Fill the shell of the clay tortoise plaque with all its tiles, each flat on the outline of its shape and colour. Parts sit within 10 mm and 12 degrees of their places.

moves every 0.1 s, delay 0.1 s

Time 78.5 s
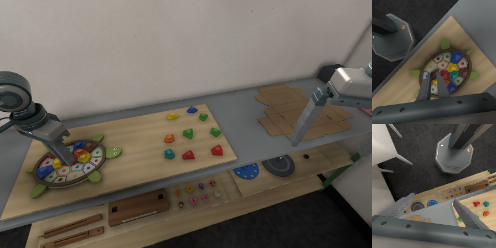C545 R578580312500600500402500520128e650534274 L398624326501600500406501535016e336554268

L485516485500501501500
L494522493
L498518497
hold
hold
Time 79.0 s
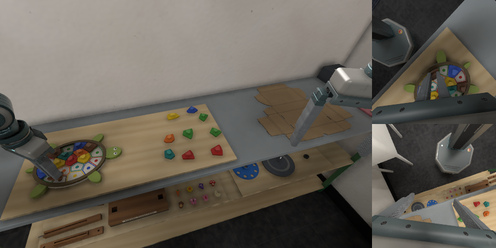C545 R578580312500600500402500520128e650534274 L394631323500600500407500536016e335555262

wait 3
L501499499
hold
L502499499
hold
hold
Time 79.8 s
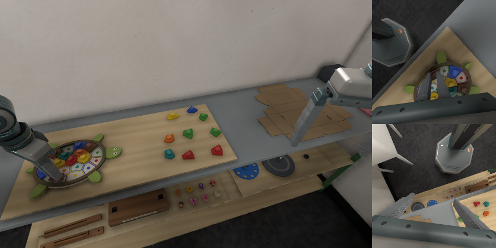C545 R578580312500600500402500520128e650534274 L394631323500600500407500536016e335555262

hold
L500499499
L500501499
L500503499
L500505499
L500506499
L501506499e502504502
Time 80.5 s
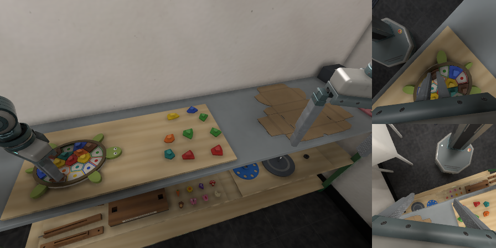C545 R578580312500600500402500520128e650534274 L394633323500600500407500536016e335555262

L501506499
hold
L500501499500500500510
L500500499500500500508
hold
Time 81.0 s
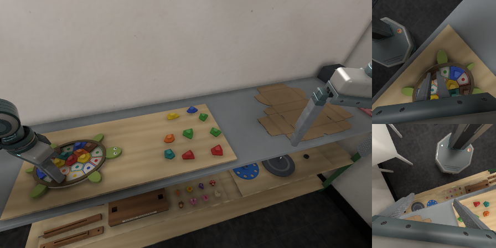C545 R578579312500600500402500520128e650534274 L394635323500600500407500536026e335556263

hold
hold
hold
L501487499
L502477500
L511475504
